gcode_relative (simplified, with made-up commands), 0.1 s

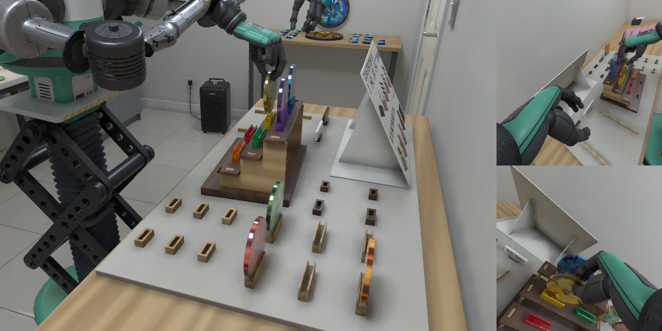R 503 108 247, 21 1 -98, 98 6 21, 3, tips 15 36 124, 24 54 125, 5 54 125, -10 43 56, -22 42 51. L 501 429 315, -22 -31 -92, -82 57 0, 40, tips 15 -19 125, 23 -74 125, 6 -74 125, -10 -40 66, -22 -39 59. Base. Camera 751 -827 501, -28 84 -46, 95 31 1

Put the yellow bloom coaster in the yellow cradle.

T1 G91 G1 X0.4 Y0.0 Z-1.1 A0.0 B0.0 C0.5 S0.0
T2 G91 G1 X0.0 Y0.0 Z0.0 A0.0 B0.0 C0.0 S40.2
